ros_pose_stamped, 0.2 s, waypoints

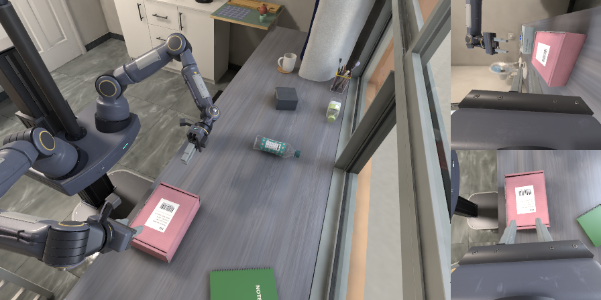R 535 -287 221, -2 57 -82, 100 2 -1, 40. L 529 16 177, 2 -98 -21, -1 21 -98, 12. Base. Camera 873 -464 891, -24 62 -75, 91 40 4
right_pose: {position: {x: 0.5351, y: -0.2873, z: 0.2208}, orientation: {x: -0.670, y: -0.680, z: -0.207, w: 0.216}}
right_gripper: {position: 0.0399}
left_pose: {position: {x: 0.5287, y: 0.0156, z: 0.1768}, orientation: {x: -0.011, y: 0.778, z: -0.628, w: 0.004}}
left_gripper: {position: 0.0123}
base: {forward: 0.0000, left: 0.0000, turn_left: 0.000}

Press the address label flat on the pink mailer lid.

finished: true
